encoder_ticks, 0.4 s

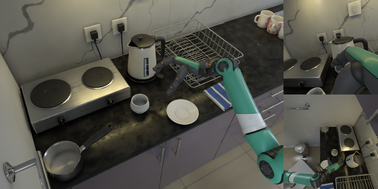R joints 52 8 109 39 -67 15, 583 -350 171, 63 37 -68, 61 -78 13, 114, tips 21 -9 153, 30 125 155, 6 125 154. Camera 466 386 873, 19 -65 -73, -96 -29 1
2643,2136,3290,2489,1281,2220,114,21,-9,153,30,125,155,6,125,154

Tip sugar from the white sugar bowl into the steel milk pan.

2590,2039,3269,2460,1484,2374,114,21,-10,153,30,125,154,6,126,154
